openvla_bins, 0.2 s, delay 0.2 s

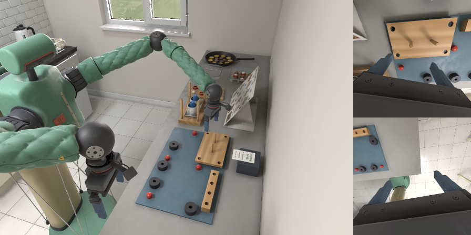R -182 219 697, 2 80 60, -21 59 -78, 110. L 195 37 1390, 2 80 60, -58 50 -64, 100. Base. Camera 1900, -3 -80 -60

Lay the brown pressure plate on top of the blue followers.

128 128 128 128 128 128 255 133 146 122 126 112 115 254 128 128 128
